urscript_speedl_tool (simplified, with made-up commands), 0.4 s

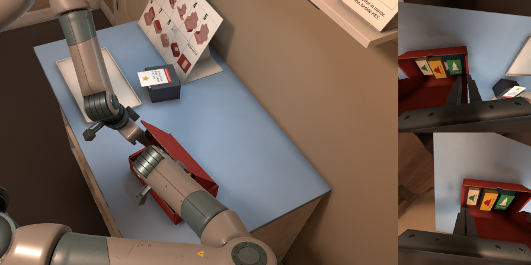R 53 995 592, 35 89 30, -60 -3 80, 2. L -84 998 762, 36 89 29, -66 3 75, 17. Base. Camera 1900, 7 78 62, 100 -8 0

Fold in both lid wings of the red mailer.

right: speedl(in_tool([0.001, 0.000, -0.001, 0.00, 0.00, 0.00]), a=5)
right: rq_move(255)
left: speedl(in_tool([0.003, 0.001, -0.026, 0.00, 0.12, 0.00]), a=5)
left: rq_move(223)
set_base([0.000, 0.000, 0.000])
